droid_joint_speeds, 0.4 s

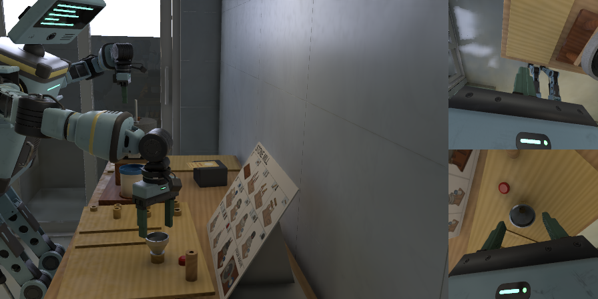R joints 111 60 -100 48 -83 81 -148, 533 -622 901, -1 -1 -100, -70 -71 1, 76. L joints 123 69 -77 126 105 -106 59, 372 315 1082, 1 1 -100, -2 -100 -1, 0. Torso joints 435. Base. Camera 569 -1648 1358, 12 96 -24, 99 -12 3

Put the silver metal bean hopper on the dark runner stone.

[-0.07, -0.03, 0.01, -0.06, 0.02, -0.06, -0.03, 0.31, 0.00, 0.00, 0.00, 0.00, 0.00, 0.00, 0.00, 1.00, 0.000, 0.000, 0.000, 0.000]
